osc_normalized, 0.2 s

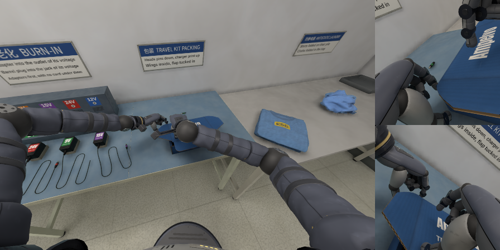R 544 77 125, 27 13 -95, 92 26 30, 40, tips 15 9 124, 15 84 126, 6 43 74, -9 40 65, -21 39 59. L 621 151 56, 13 -43 -89, -81 47 -35, 24, tips 15 -20 125, 15 -74 125, 7 -43 74, -10 -40 66, -21 -39 59. Head 1 46. Camera 131 2 587, 70 2 -72, 3 -100 0

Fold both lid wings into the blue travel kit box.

[-0.031, -0.006, -0.078, 0.055, -0.179, -0.001, 0.18, 0.000, 0.000, 0.000, 0.000, 0.000, 0.000, 0.000, 0.000, 0.000, 0.000, 0.000, 0.000, 0.000, 0.000, 0.000, 0.000, 0.000, 0.000, 0.000, 0.000, 0.000, 0.50, 0.000, 0.000, 0.000, 0.000, 0.000, 0.000, 0.000, 0.000, 0.000, 0.000, 0.000, 0.000, 0.000, 0.000, 0.000, 0.000, 0.000]
